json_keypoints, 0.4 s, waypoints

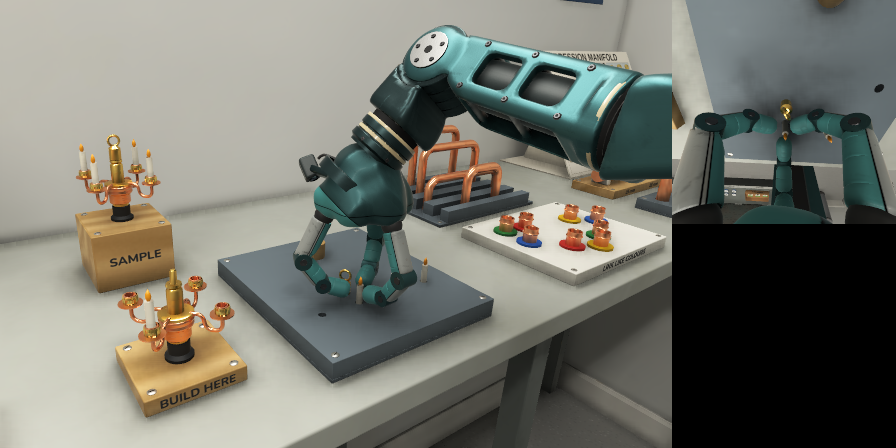R 455 -28 19, 0 0 -100, -63 -78 0, 18, tips 0 -18 136, 15 8 136, -15 9 136. Camera 164 362 286, 60 -72 -36, -76 -65 4
{"arm": {"points": [455.6, -28.0, 139.0, 467.5, -13.2, 19.0, 443.3, -43.0, 19.1], "thumb": [0.0, -17.7, 136.2], "index": [14.7, 8.5, 136.2], "middle": [-15.4, 8.9, 136.1]}}

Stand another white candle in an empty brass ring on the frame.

{"arm": {"points": [455.4, -28.0, 135.0, 467.2, -13.6, 14.9, 443.6, -42.7, 15.0], "thumb": [0.0, -15.3, 136.2], "index": [12.8, 7.4, 136.3], "middle": [-13.6, 7.7, 136.1]}}
